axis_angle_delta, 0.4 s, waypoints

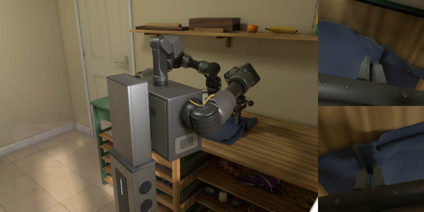R 601 25 64, 3 0 -100, -98 -21 -3, 11. L 566 192 62, 3 1 -100, 98 20 3, 8. Base. Camera -599 -950 704, 52 78 -34, 82 -57 -4

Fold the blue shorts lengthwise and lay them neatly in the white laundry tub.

right position: 0.0 -0.1 3.0; rotation: 0.04 0.99 0.17 1.6; gripper: 0.7
left position: -0.1 0.0 3.0; rotation: -0.43 0.89 0.18 1.5; gripper: 0.5
base: 0.0 0.0 0.0
